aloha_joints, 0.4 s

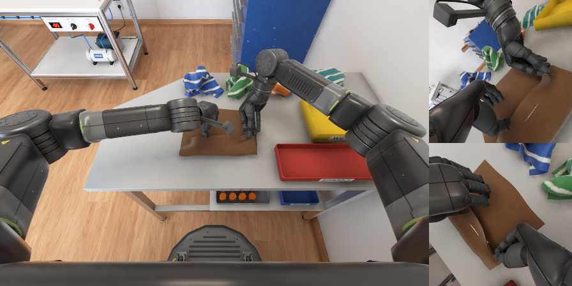R joints 69 24 -70 68 87 -97 29, 450 -110 39, -81 0 -59, 56 31 -77, 0, tips 13 40 125, 17 49 125, 3 48 126, -13 47 121, -27 49 109. L joints 69 29 -87 110 30 -70 67, 474 16 38, 7 -2 -100, -94 34 -7, 40, tips 15 -19 124, 21 -74 125, 4 -74 125, -13 -75 122, -28 -76 109. Torso joints 279. Base. Head 0 55. Camera 90 0 554, 53 0 -85, 0 -100 0
[1.203, 0.506, -1.511, 1.914, 0.524, -1.230, 1.171, 0.41, 0.015, -0.019, 0.124, 0.021, -0.074, 0.125, 0.004, -0.074, 0.125, -0.013, -0.075, 0.122, -0.028, -0.076, 0.109, 1.203, 0.418, -1.228, 1.190, 1.510, -1.686, 0.508, 0.00, 0.013, 0.040, 0.125, 0.017, 0.049, 0.125, 0.003, 0.048, 0.126, -0.013, 0.047, 0.121, -0.027, 0.049, 0.109, 0.279, 0.000, 0.000, 0.000, 0.001, 0.960]

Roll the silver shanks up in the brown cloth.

[1.202, 0.505, -1.511, 1.914, 0.524, -1.230, 1.171, 0.41, 0.015, -0.019, 0.124, 0.021, -0.074, 0.125, 0.004, -0.074, 0.125, -0.013, -0.075, 0.122, -0.028, -0.077, 0.109, 1.204, 0.418, -1.228, 1.190, 1.510, -1.687, 0.508, 0.12, 0.015, 0.031, 0.124, 0.021, 0.063, 0.126, 0.004, 0.061, 0.126, -0.013, 0.064, 0.122, -0.028, 0.066, 0.110, 0.279, 0.000, 0.000, 0.000, 0.002, 0.959]
